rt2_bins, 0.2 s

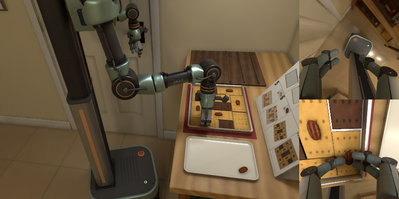R 420 -307 21, -4 -13 -99, -31 -94 14, 12, tips 0 -16 130, 12 13 131, -12 13 131. L 200 244 97, 0 0 -100, 34 -94 0, 45, tips 0 32 145, 12 -30 146, -12 -30 146. Base. Camera 124 -991 728, 8 78 -62, 99 -15 -6

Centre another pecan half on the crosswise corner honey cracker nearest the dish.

0 128 128 126 126 129 128 236 128 127 129 128 129 129 128 128 128 128 128 128 128 128 128 162 128 128 128 128 128 128 128 128 128 128 128 128
